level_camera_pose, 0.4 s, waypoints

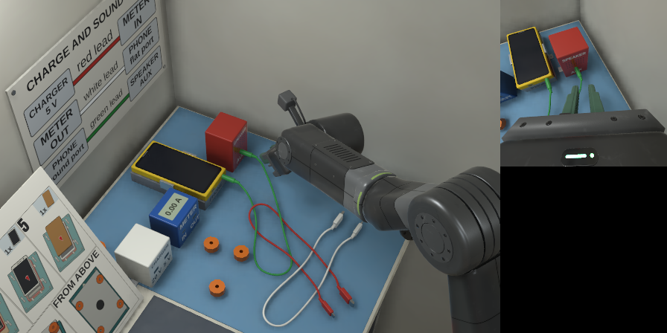R 41 1015 935, -43 73 53, 73 -6 68, 17. Camera 1089, 0 75 66, 100 0 0
R510754484457573553573494568017

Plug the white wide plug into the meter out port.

R518754475487573568594487532017
